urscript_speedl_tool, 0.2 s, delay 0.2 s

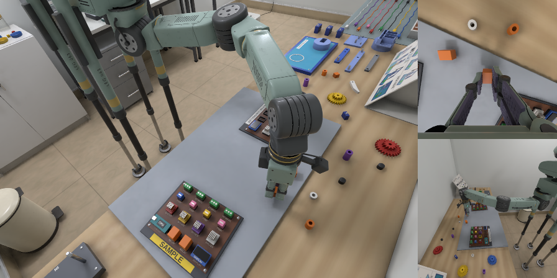R 113 513 272, 0 100 0, -29 0 -96, 18. Base. Camera 570, -8 75 66, 99 10 0

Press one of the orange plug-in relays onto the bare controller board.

speedl(in_tool([-0.067, -0.219, -0.057, -0.01, -0.01, 0.34]), a=5)
rq_move(236)
set_base([0.000, 0.000, 0.00])
